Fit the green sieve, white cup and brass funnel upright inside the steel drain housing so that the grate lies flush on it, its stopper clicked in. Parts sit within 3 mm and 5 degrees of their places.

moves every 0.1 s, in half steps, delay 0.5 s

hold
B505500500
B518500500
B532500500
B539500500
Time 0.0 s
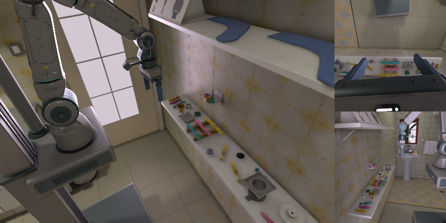C536 R475609433501600500450500587110e409498406

B533500500
B517500500
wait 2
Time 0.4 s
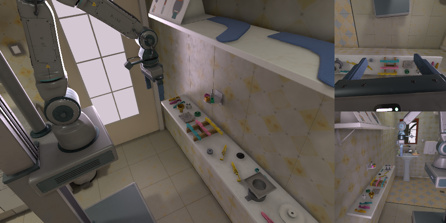C536 R480609436501600500450500587110e415498409

hold
hold
hold
hold
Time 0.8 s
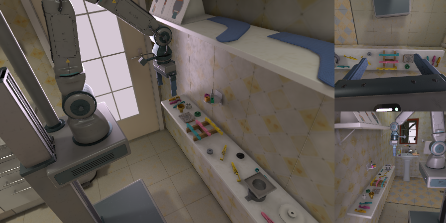C536 R489609441500600500450500587110e423498414

R500504500
R500514500e500514500
R500530500e500532500
R500546500e502544499
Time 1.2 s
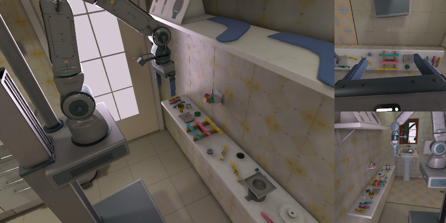C536 R488609441501600500450500587110e422498413

R500556500e507546502
R500552500e505544503
R500544500e501542502
R500538500e498542499
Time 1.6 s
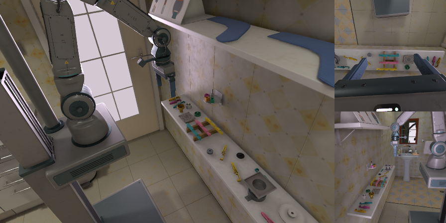C536 R488611441501600500450500587110e423499413

R500538500e498542499
R500530500e493542496
R500516500e491528496
hold
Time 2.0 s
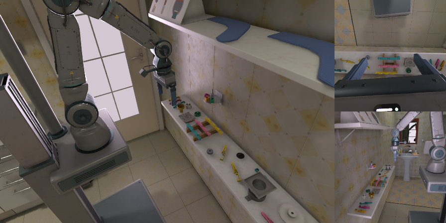C536 R488623441501600500450500587110e424510414

hold
hold
hold
R503504512
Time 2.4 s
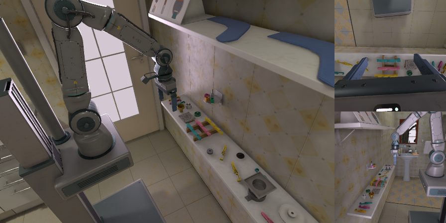C536 R488629441501600500451500587110e422518413

R509510527500502500460
R519520551500502500460
R527530572500504500460
R531540587500504500460
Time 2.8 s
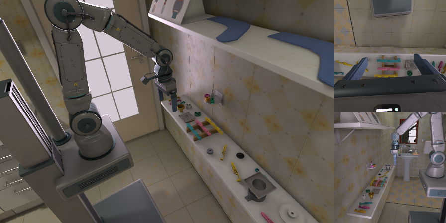C536 R488629441501600500450500587110e422518413

R534548592501504498462
R534554592501504498500
R532558591
R533562588502504499500
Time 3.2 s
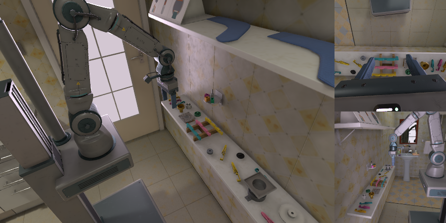C536 R491631448501600500451500587065e426519416

R532564585502504499500
R532566583501504498500
R530566585501504498500
R530564585
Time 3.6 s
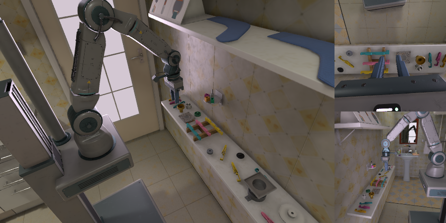C536 R498643469501600500454500589027e443527431

R533562587500504500500
R533560588
R531558589501504498500
R530552583
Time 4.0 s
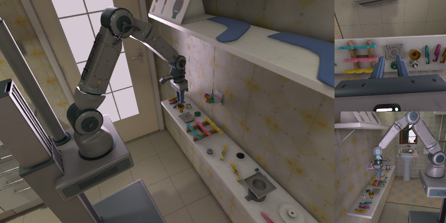C536 R505657487502600501457500590027e454539445

R528544575
R523532556
R513520536
R506508517
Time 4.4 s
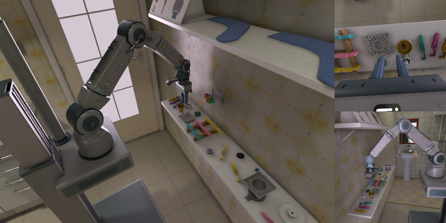C536 R511668503501600500459500591027e461550455

hold
hold
hold
hold
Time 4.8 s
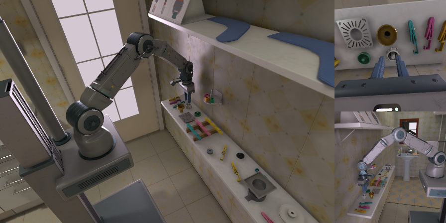C536 R516676517502600501460500592027e465565465

R500508500501502502500
R500516500499502504500
R500524500
R502524501499500502500
R501522502
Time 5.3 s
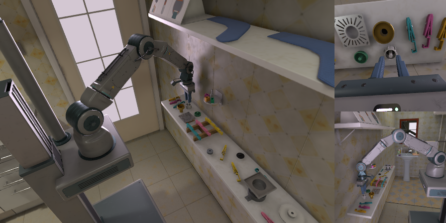C536 R517677518503600501460500591027e465567467

R500518500
R500510500
hold
hold
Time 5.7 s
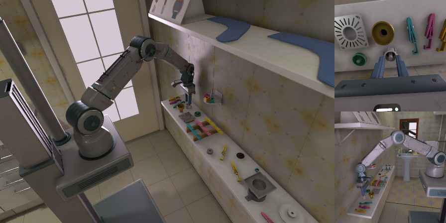C536 R517681519500600500460500592027e467570468

R500500500500500500481
hold
hold
hold
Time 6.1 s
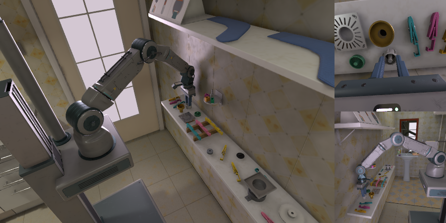C536 R517684519500600500460500592027e468572468

R500498500
R500486500
R499470498
R499444496
R496426491
R479428466
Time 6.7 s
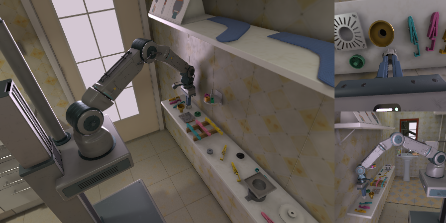C536 R517684519500600500460500592009e468572468

R461446438
R449468414
R444482405
R453492399
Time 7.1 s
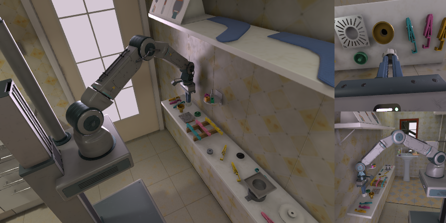C536 R517676518500600500460500592009e466568467

R468492393
R489492387
R508492386
R525494390
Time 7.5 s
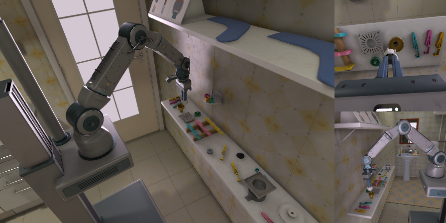C536 R507666502500600500460500592009e459549456

R539496395
R550496398
R556496399
R559496400
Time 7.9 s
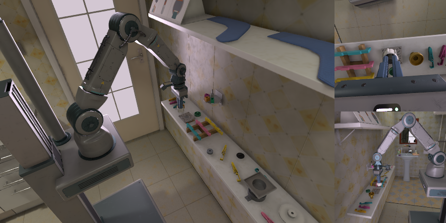C536 R504664479500600501460500592009e457540444

R559496402
R561496401
R561496401
R559498402
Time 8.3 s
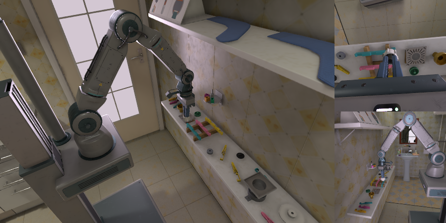C536 R513663458500600500460500592009e461538432

R557498402
R559496402
R559496402
R559498402
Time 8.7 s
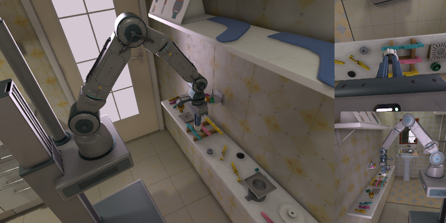C536 R525662437500600500460500592009e467540422

R559498402
R559496402
R559498402
R559500402
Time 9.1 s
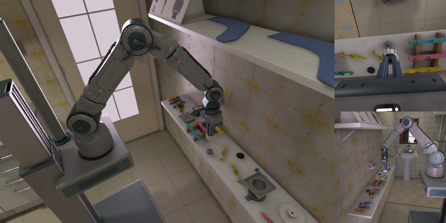C536 R538662417500600500460500592009e473544411

R559502402
R559504402
R559506402
R556508407
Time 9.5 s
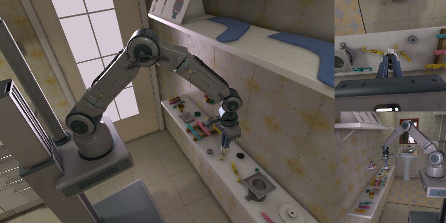C536 R550661396500600500460500592009e479550401

R551508417
R536508441
R523506463
R510502483
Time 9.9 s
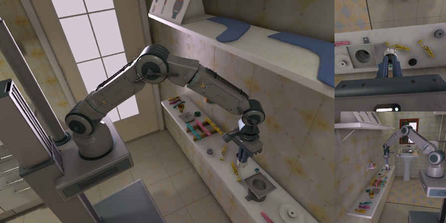C536 R560662378500600500460500592009e484558393

hold
hold
hold
R501508498502500499500
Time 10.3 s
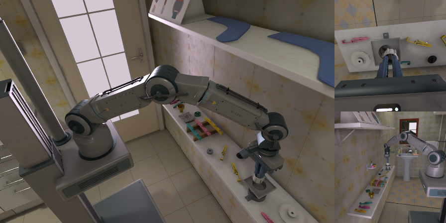C536 R570664363500600500460500592009e491573384

R501518498
R499532498
R500538500
R498536501501500502500
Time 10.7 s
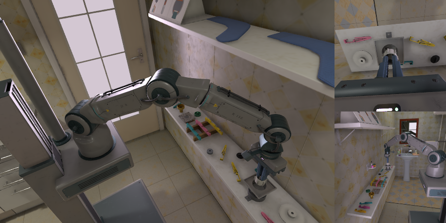C536 R570664362500600499460500592009e491574384

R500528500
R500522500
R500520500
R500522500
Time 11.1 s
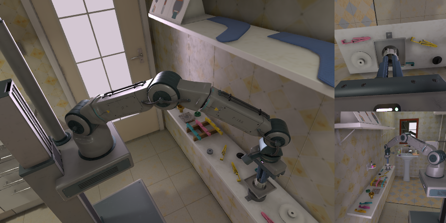C536 R570669361500600500460500592009e492577383

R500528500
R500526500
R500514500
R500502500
